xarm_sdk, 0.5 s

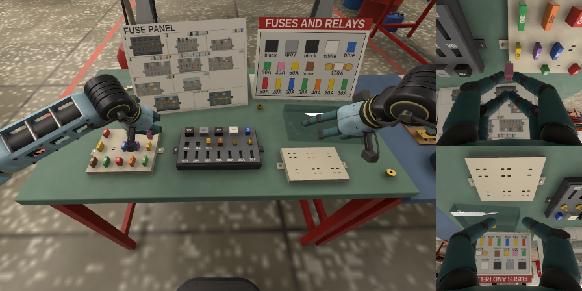R 474 -295 170, 50 1 -87, -2 100 0, 41, tips 18 -29 131, 19 29 131, -19 66 131, -19 -66 131. L 546 211 108, 50 1 -87, -1 100 0, 7, tips 18 11 130, 19 -12 130, -19 -5 130, -19 4 130. Base. Head 0 52. Camera 129 0 541, 62 0 -78, 0 -100 0
right.set_servo_cartesian([474.2, -295.1, 169.9, -179.9, 30.0, -179.0])
right.set_gripper_position(313)
right.move_thumb(18.1, -28.8, 130.9)
right.move_index(18.6, 28.6, 130.9)
right.move_middle(-18.6, 66.1, 131.3)
right.move_ring(-18.6, -66.3, 131.3)
left.set_servo_cartesian([545.9, 210.9, 107.6, 179.9, 29.7, -179.6])
left.set_gripper_position(53)
left.move_thumb(18.4, 10.9, 129.7)
left.move_index(18.6, -12.3, 130.1)
left.move_middle(-18.6, -4.9, 129.7)
left.move_ring(-18.6, 4.3, 129.8)
base.move(0.0, 0.0, 0.0)
head.move(0.0, 51.5)

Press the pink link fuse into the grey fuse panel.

right.set_servo_cartesian([474.2, -295.7, 169.6, -180.0, 30.0, -179.0])
right.move_thumb(18.2, -29.6, 130.9)
right.move_index(18.6, 28.4, 130.7)
right.move_middle(-18.6, 66.3, 131.4)
right.move_ring(-18.6, -66.0, 131.4)
left.set_servo_cartesian([548.7, 78.3, 101.9, 180.6, 29.6, -179.9])
left.set_gripper_position(0)
left.move_thumb(18.4, -16.0, 113.2)
left.move_index(18.6, 27.0, 101.2)
left.move_middle(-18.6, 31.4, 99.3)
left.move_ring(-18.6, -31.7, 99.8)
base.move(-0.1, -0.1, 0.0)
